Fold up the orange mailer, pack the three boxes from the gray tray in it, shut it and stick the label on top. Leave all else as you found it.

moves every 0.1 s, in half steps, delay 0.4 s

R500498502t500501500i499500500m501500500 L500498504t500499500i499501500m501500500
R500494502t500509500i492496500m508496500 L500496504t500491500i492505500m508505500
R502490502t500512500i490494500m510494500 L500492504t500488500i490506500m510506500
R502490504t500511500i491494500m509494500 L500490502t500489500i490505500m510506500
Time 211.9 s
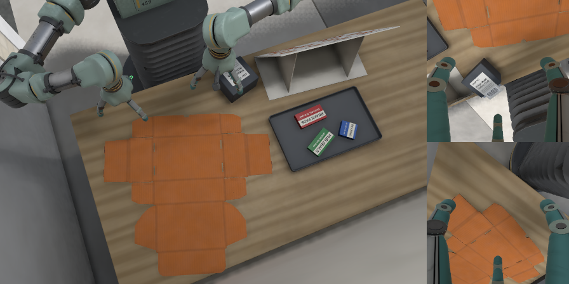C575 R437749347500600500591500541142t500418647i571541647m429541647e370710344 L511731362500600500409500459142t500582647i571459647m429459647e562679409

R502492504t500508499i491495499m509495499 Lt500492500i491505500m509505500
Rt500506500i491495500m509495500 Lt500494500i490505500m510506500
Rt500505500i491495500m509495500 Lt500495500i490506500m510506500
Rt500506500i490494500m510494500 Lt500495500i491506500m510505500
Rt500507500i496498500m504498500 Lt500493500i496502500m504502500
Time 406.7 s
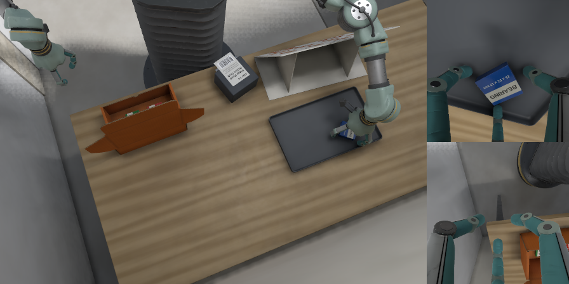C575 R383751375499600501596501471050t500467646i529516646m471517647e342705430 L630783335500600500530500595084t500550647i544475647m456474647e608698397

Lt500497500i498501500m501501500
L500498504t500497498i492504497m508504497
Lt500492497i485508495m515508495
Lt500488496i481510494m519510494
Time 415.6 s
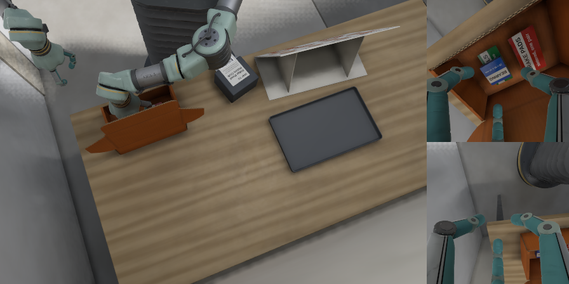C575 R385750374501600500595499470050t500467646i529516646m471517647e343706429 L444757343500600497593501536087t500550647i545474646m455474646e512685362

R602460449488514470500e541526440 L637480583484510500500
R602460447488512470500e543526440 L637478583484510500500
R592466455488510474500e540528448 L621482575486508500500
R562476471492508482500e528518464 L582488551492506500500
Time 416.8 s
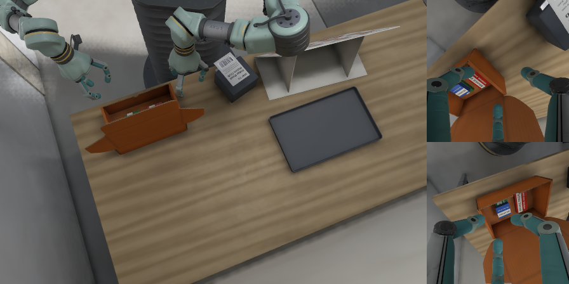C575 R417739357531594486585466460050t500467646i529516646m471517647e354712411 L485749366498598479597507525086t500550647i545474646m455474646e551669362

hold
hold
hold
hold
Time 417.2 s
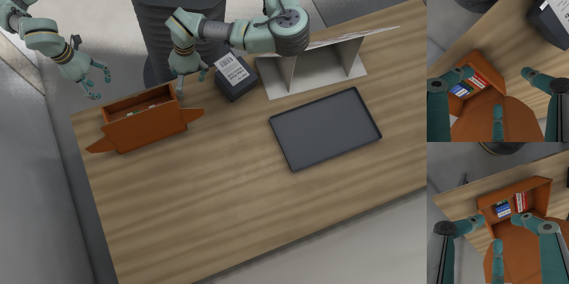C575 R417739357531594486585466460050t500467646i529516646m471517647e354712411 L485749366498598480597507525086t500550647i545474646m455474646e551669362

B500499501
B499494506
B498484515
R498498502 B497473526
B495463535
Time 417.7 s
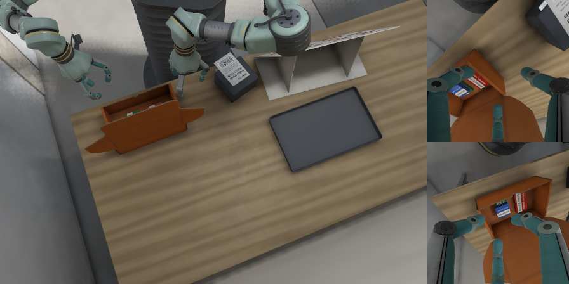C575 R418739357531594486585466460050t500467646i529516646m471517647e354712411 L486749366498598480597507525086t500550647i545474646m455474646e551669362

B494454543
B494447550
B495442556
B494439558
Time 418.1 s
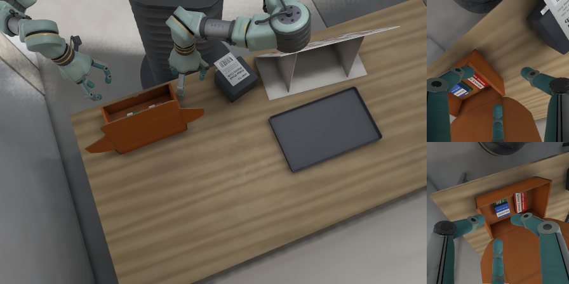C575 R417738355531594487587466465050t500467646i529516646m471517647e348712404 L484749368499598480595508530086t500551647i545474646m455474646e548669370

B494438559
B494439558
B495442555
B495448550
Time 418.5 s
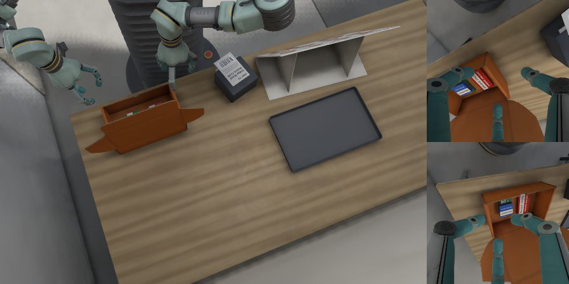C575 R411738351533594492591466479050t500467646i529516646m471517647e336712387 L475749374502598479589507544086t500551647i545474646m455474646e539669385

B495455543
B495463535
B497473526
B498484516
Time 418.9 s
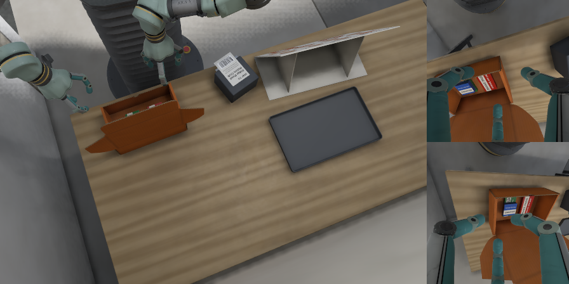C575 R405739344534594498594466494050t500467646i529516646m471517647e326712368 L465749378506598480581507559086t500551647i545474646m455474646e526669400

hold
hold
hold
hold
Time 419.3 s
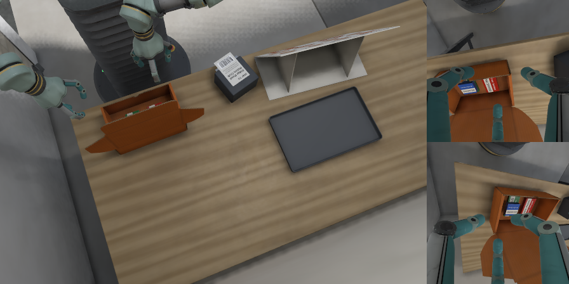C575 R403739340534594502594466504050t500467646i529516646m471517647e323712358 L459749379508598481574507567086t500550647i545474646m455474646e520669406

hold
R506478478510502482500 L474506472484494496500t500502500i501500500m499500500
R518460456520504466500 L456514442466486492500t500504500i503498500m497499500
R529444436528506454500 L439522419454482490500t500504500
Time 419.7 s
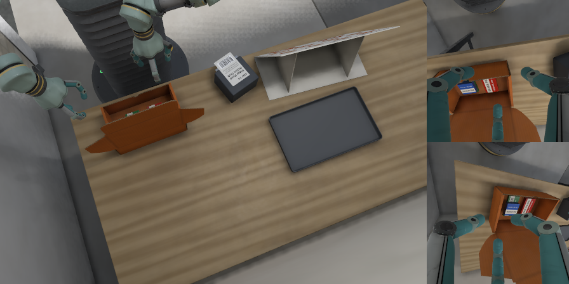C575 R404738340534594501594466504050t500467646i529516646m471517647e322712358 L460749380507598481574508567086t500550647i545474646m455474646e520669406

R531440428532506448500 L433526411448480490500
R531440426532506446500 L437536419452482490500e393544439
R531440428532506446500e546522486 L445546432458486492500e406558451
R533440430532506446500 L464544458472490496500
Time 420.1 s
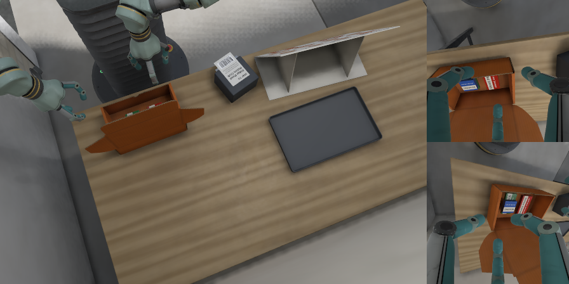C575 R405735336544590507590456500050t500467646i529516646m471517647e323713358 L455750374511595472572512569090t500553647i546473646m454474646e511670400

R533442430532508446500 L482534480484496498500
R533442430532508446500 L496524496
R531446434530508450500 L500518500
R522460454522506464500
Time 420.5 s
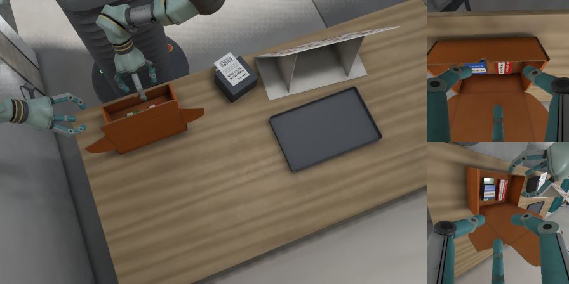C575 R411725324568570521573433487050t500467646i529516646m471517647e329716357 L446756360521584451566525571093t500555647i547472646m453473646e495677391

Li501501500
R506490490504502492500
hold
Lt500501501i503502501
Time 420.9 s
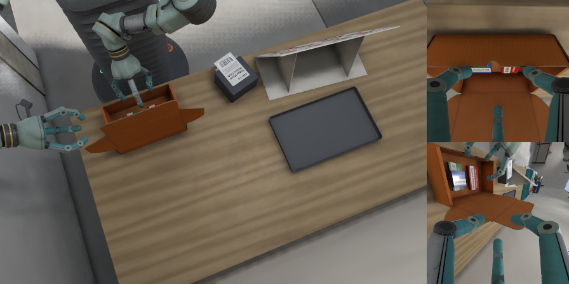C575 R417716313585543529551419470050t500467646i529516646m471517647e337717354 L444760358522582447565528570093t500554646i546472646m453473646e493679390

hold
R512502508
R530510516 Li504503500
R548518524498500500500 Lt500501501
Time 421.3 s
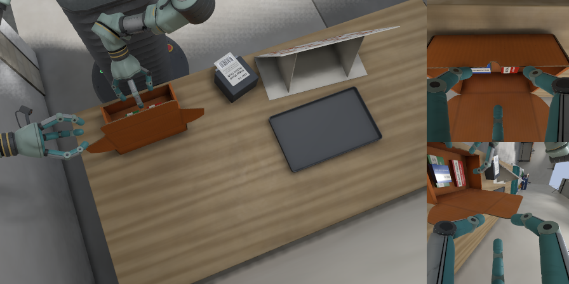C575 R418714311588537529546417467050t500467646i529516646m471517647e339717353 L444760358523582447566527570093t500555646i546472647m453473646e493679390

R560520529 Li505503500
R564522531
R564522531498500498500 L502512504
R550520532478496494500 Li505503500
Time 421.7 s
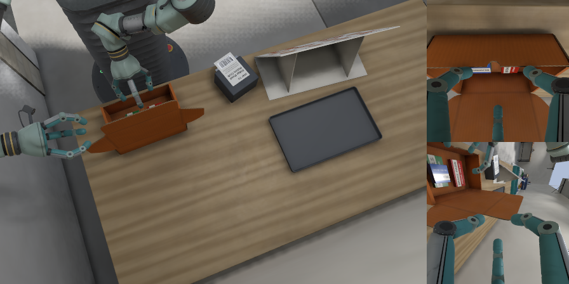C575 R421715312588537529546417467050t500467646i529516646m471517647e340719354 L444760358523582447566527570093t500555646i546472647m453473646e493679390

R526518534446490486500 Li506503500
R504516536414484477500e504572538
R492518536398480473500
R488518532396480473500 Li507503499
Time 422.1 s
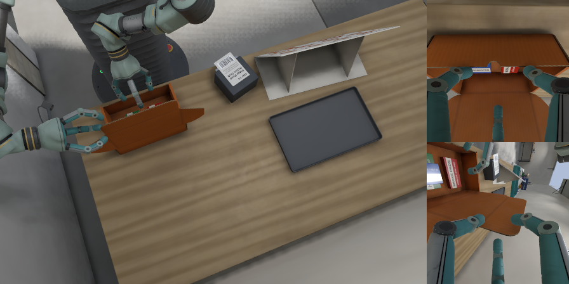C575 R431719317588537528545416470050t500467646i529516646m471517647e344725355 L444760358523582448565527571093t500555647i546472647m453473646e493679390

R490516528402482477500
R492514524410484479500
R492514522414486481500e520562546
R492514520418484485500m501500500e524554542 Li508503500
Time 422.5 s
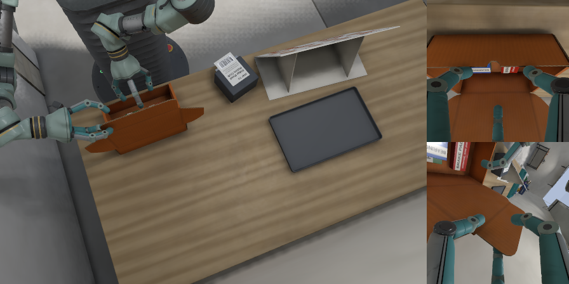C575 R431722322591537518533408520050t500467646i529516646m471517647e344737362 L444760358523582447565527571093t500555647i546472647m453473646e493679390

R492514516420482491500e524540530 Li508504500
R492512514420478499500m507501499e520524518 Lt500501500
R492512512418476503500t500497501m509501499
R494516510418474505500t500495502m512502499 Li509504500
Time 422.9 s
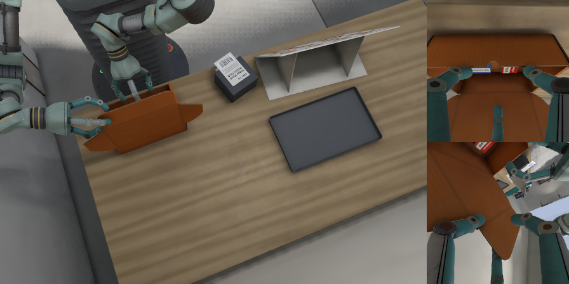C575 R429725325594533509520426564052t500468646i529516646m466515647e346747370 L444760358523582448565527571093t500555647i546472646m453473646e493679390

R496520508418474505500t500493502m513503499
R498522506416474505500t500491502m515504498
R498524506416476505500t500490502m515505498e534526522
R500526504420480503500t500489502m514507498 Li510503500
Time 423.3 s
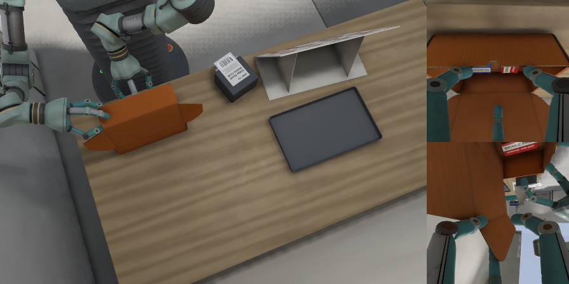C575 R427728327593535505510460591050t500472645i529516646m462511647e348751373 L444760357523582447565527571093t500555646i546473646m453473646e493679390

R500526502428486501500t500489502m513508498 Lt500500501
R502524498436492499500t500489502m512508498
R502524496440494499500m512509499
R502520496452496500500e542530534
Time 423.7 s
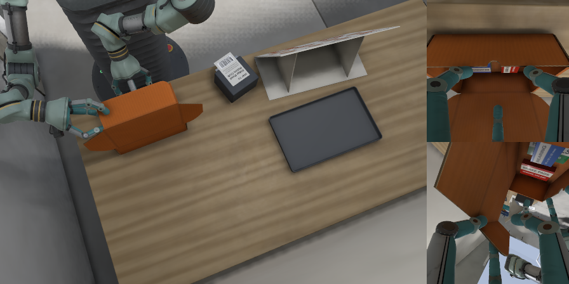C575 R426731328592538500498505600048t500470646i529516646m468511646e352755377 L444760358523582447565528571093t500555646i546473647m453473646e493679390

R500514498470498500500t500498500i499500500m505502499
R500506502494502500500t500506499i495497499m503495499 Li510503499
R496498510516508498500t500509498i493496498m503493498 Li511503499
R492492516532514496500m504493498
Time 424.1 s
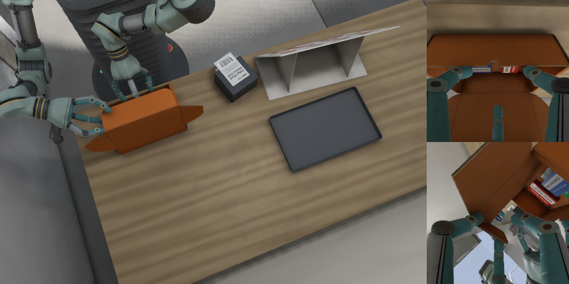C575 R426735327593536491494538592052t500463647i529516646m476520646e358760383 L444760358523582447565528571093t500555647i547473647m453473646e493679390

R490490520542516496500t500499500i504502501m496500500
R472486520538514496500t500497501m496502501
R442478520m496503501e436490499
R412470519m499502501e418486501
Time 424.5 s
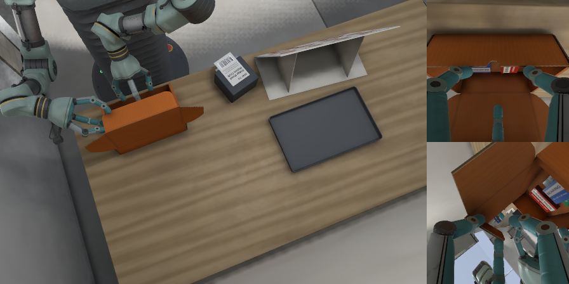C575 R425735328593535489498535593041t500470646i523513645m474515646e358762385 L444760358523582447565527571093t500555647i547473647m453473646e493679390

R394466517e404480503
R408470515m502500500e416480505 Li512503499
R442478512
Rm502499499
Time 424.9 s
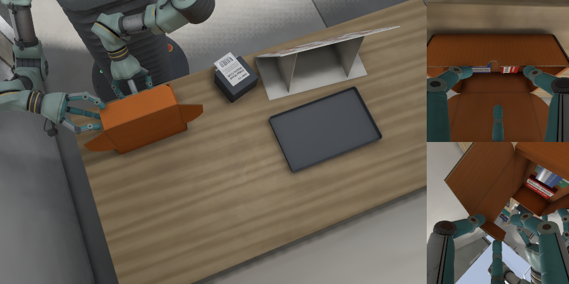C575 R415732331593535489505519598051t500467647i528516646m469517647e348761385 L444760358523582447565527571093t500555647i547473647m453473646e493679390

hold
hold
hold
hold
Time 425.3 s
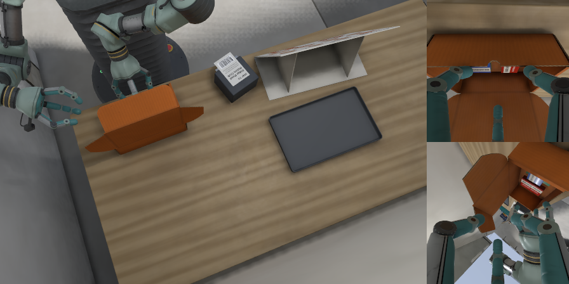C575 R406729333593535489504519598051t500467647i529516646m470517647e337758386 L444760357523582447565527571093t500555647i547473646m453473646e493679390

R502498500 Li513503499
R502500498
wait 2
Lt500499500
Li513502499
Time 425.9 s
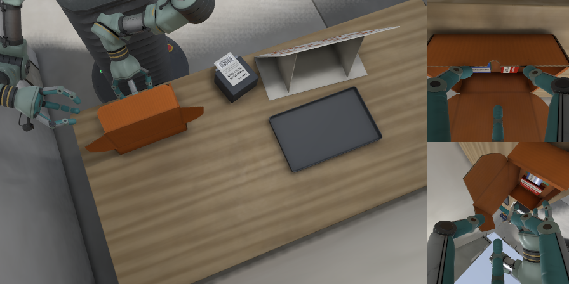C575 R406729332593535489504519598050t500467647i529516646m471516646e337758386 L444760358523582447565527571093t500555647i547473646m453473646e493679390

hold
hold
R500490492496494504500t500498500i501501500m499501500 L510476512504530498500t500491500i496505500m508504500
R498484482490486508500 L526442518508560492500t500488500i490507500m511506500
R498478474484480512500 L562422525512584488500t500488500i490506500m511506500
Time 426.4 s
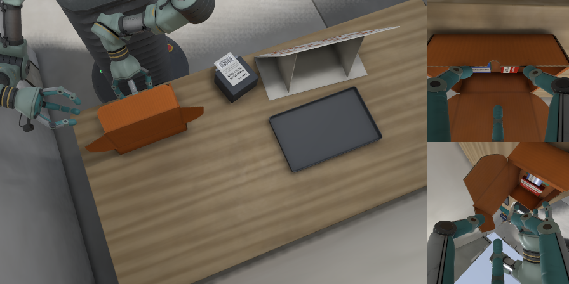C575 R406729332593535489504519598050t500467647i529516646m471516646e337758386 L444760358523582447565528571093t500555646i547473646m453473646e493679390

R498476474482478512500 L594424527512590488500t500488500i489505500m510506500e669456603
R500476476484478512500 L610440529512588488500t500497500i496501500m502501500e669466621
R498478476484480510500 L612452525512584488500t500488497i483509496m516509496
R496478476486482510500 L606456523512580488500t500496500i497501500m503502500
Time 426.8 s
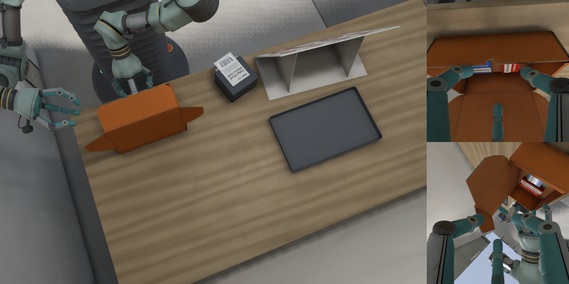C575 R405728330593537492500522598052t500465647i529517646m471517646e336754381 L446755359515583447577524559077t500546646i542477647m460477646e504675395

R496482476486482510500 L600458519512576488500i497502501m502501501
R496482476486482510500 L596460517510574490500t500491498i489506497m510506497
R498484478486484510500 L590460509510574490500t500501501i500500501m499499501e561492593
R500484478486484510500 L586460501510572490500e549518572
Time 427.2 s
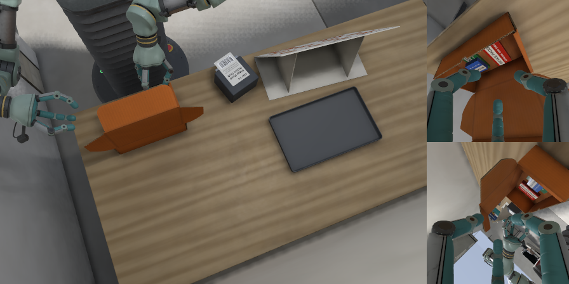C575 R405725326591542500486531594053t500465647i529517646m470517646e335747374 L463746363496587451597515518052t500534645i529483645m471483645e530669415

R502484478486482510500 L578460491504574490500e540534556
R502484474484480510500 L570462481492580490500t500502500e536546548
R502486472484478512500 L560464473478584494500
R504488472482478512500 L552466464466586496500
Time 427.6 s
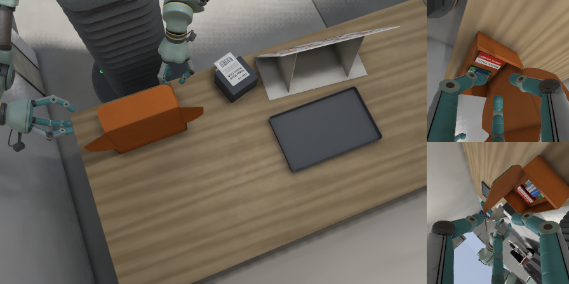C575 R405723322588547505475537590053t500465647i529517646m470517646e335740368 L478740365483591461597509478044t500531646i525485645m475485645e542668432

R506488472482478512500 L546466456460586498500
R508490470482478512500 L540466448458586498500
R508492470482478512500 L536464442456586500500
R510496470482478512500 L533466440456586500500
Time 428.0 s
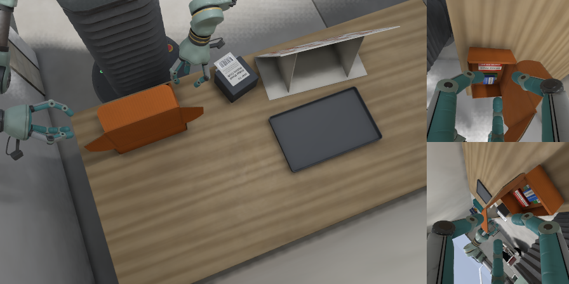C575 R405721317584553511463542583053t500465647i529517646m470517646e337733362 L489734362472590467579502438053t500535646i530483647m470483647e547675440

R510498470482478512500 L531466438456586500500
R512498470482478512500 L531464438456586500500
R512498470482478512500e532450470 L531462440456586500500e449546418
R510498470482478512500 L530462442456584502500e435544399
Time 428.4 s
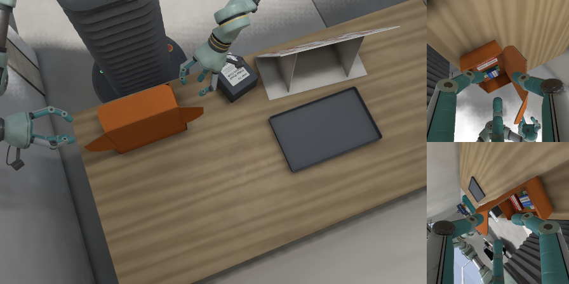C575 R406720312579560515450547572053t500465647i529517646m470517646e341725356 L495729353455582465541484410053t500535646i530483647m470483647e547683439

R508498476484482512500 L524470452462572502500e429538399
R504498486 L514482472476548502500
L506492490488524500500
hold
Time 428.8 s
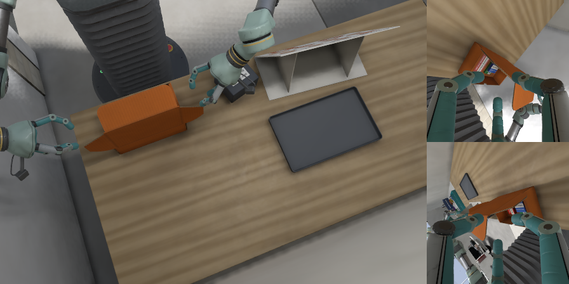C575 R408720307572566519438550560053t500465647i530517646m470517646e346718352 L501723343440575472496462408053t500535646i530483647m470483647e541690427

hold
hold
hold
hold
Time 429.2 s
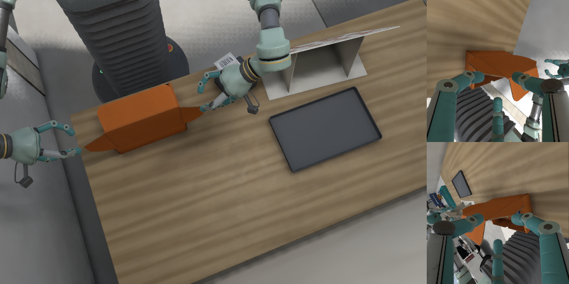C575 R409721304568570520432551554053t500465647i530517646m470517646e348715350 L503720338433571479473450418053t500535646i530483647m470483647e535693419

L496498502
hold
R500496504 L496496502
hold
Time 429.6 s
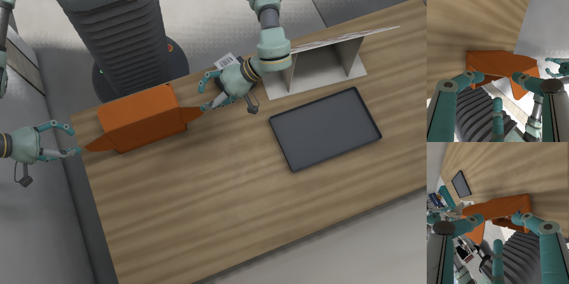C575 R409721304568570519432551553053t500465647i530517646m470517646e348715350 L503720338433571479472450418053t500535646i530483647m470483647e535693419

hold
hold
R516514508 L484516500
R532530512 L470534498500498500500e486540492
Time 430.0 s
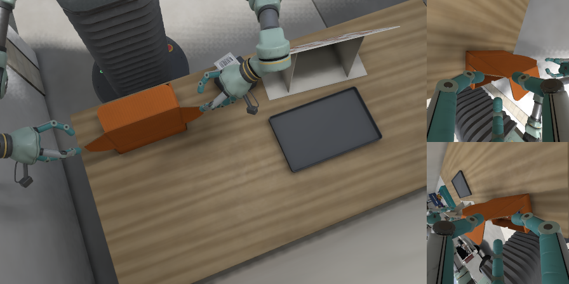C575 R409721304568570519432551553053t500465647i530517646m470517646e348715350 L503720338433571479473450418053t500535646i530483647m470483647e535693419

R544546518 L458548494e478558486
R548548518 L456552492500496502500e474568486
R550552520 L454552492e470568486
R550550520 L454552492500496500500e468566486
R550550520502500500500 L454552492e464564488
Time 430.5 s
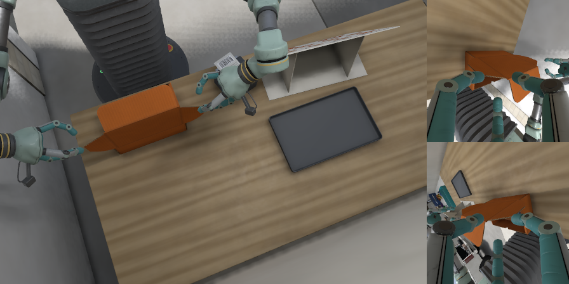C575 R412724305568570519432551553053t500465647i530517646m470517646e351719351 L500723337433571479473450418053t500535646i530483647m470483647e534697419

R546548520 L458550494500494500500e466562490
R530534516504508500500 L470538500500482502500
R514520512504520500500 L484522506502468504500
R500506510506528498500 L496508514504458506500
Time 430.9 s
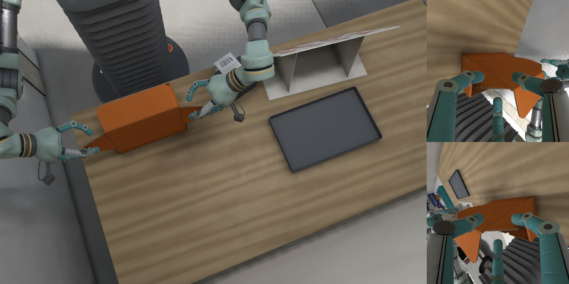C575 R420732308568570520432551554053t500465647i529517646m470517646e357726354 L493732335433571478475450417053t500535646i530483647m470483647e530708417

R494500508506530498500 L502500516504454506500
R490500508506530498500 L502500516504454506500
R492500508508534498500 L502500516504452508500
R490500512510548496500e488548534 L500500520504442510500
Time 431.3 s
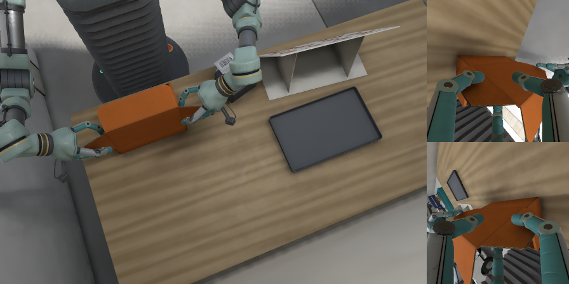C575 R425738310569570517436549558053t500465647i530517646m470517646e359732357 L488738334435570471484451414053t500535646i530483647m470483647e529716421

R486500518514566492500e486564548 L498500526504430514500
R484500524514578490500e486574558 L496500530504420518500i500499499
R484498528516584488500e489572562 L492500532504416520500
R488500530514584486500e499568564 L488500530502414522500i500498499
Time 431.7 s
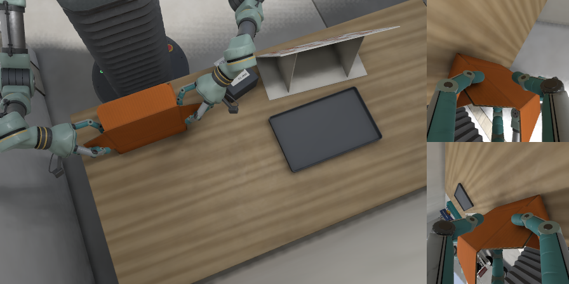C575 R424739311572569507448547571053t500465647i530517646m470517646e356738361 L489739336442569456510453412053t500535646i530483647m470483647e534721429

R492500530514584484500i500501500e513564564 L484500528500414524500m500501500e488542522
R496502532514584482500e527560562 L480500526498414524500i500497500e472550506
R500502534514586482500e543556560 L478502526498414524500i500497501e456556486
R504502536512590480500i500502501m499498501e567554565 L474502524494410522500e436562463
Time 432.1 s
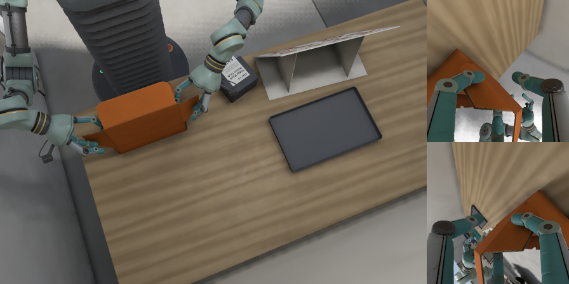C575 R421739313573566481485542589053t500465647i530517646m470518646e353749370 L489739340461566436550457425053t500535646i530484646m470482647e538725439

R508504536510594480500e597554571 L470502522492404522500i500497501e410570443
R512504536506594478500e619548577 L466502518490404520500e387578431
R516502534506590478500 L466500512488408520500e363582427
R520500528506582478500i500503500m498498500 L468498508488416520500i500497500
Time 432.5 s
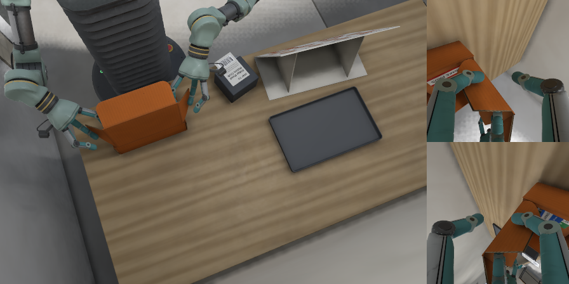C575 R420740318560562450538533586053t500465647i530516646m471518646e358759381 L487740344490562422586467462053t500535646i530483646m470482647e532733439

R522500524508570478500m497498500 L470498504490428520500
R516498516506548484500 L478498502494450516500
Ri500503500m498500500
hold
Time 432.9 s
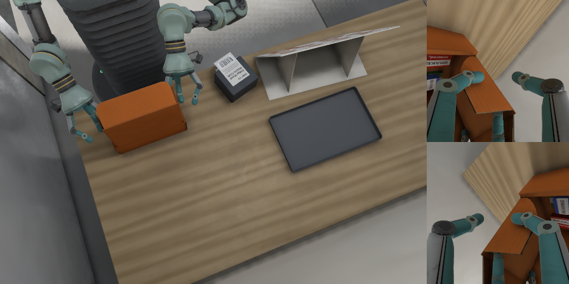C575 R421740322539558429575524562052t500465647i530516647m471517647e377766393 L483741346520559422597475506053t500535646i530483647m470483647e513746428

R502498502500500502500 L498498502500500498500
R496496496498478508500i500503499 L506498500502522492500
R488496488496454514500m499501500 L516496500506546486500
R482494482494436520500 L526494500508562482500
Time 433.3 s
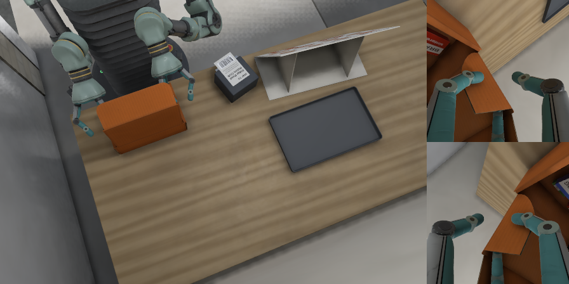C575 R423741324525558422590516541053t500465647i530517647m469516647e387766398 L481741346535558427593484532053t500535646i530482647m470483647e499752424

R480494480492430520500m501501500 L528492500510570480500i500499500
R482488482490430518500i500501500 L526490498506570480500
R482484484488434514500i500500501 L524484498502568480500i500500501
R484478484486436510500i500499501e410470453 L520478496496564482500
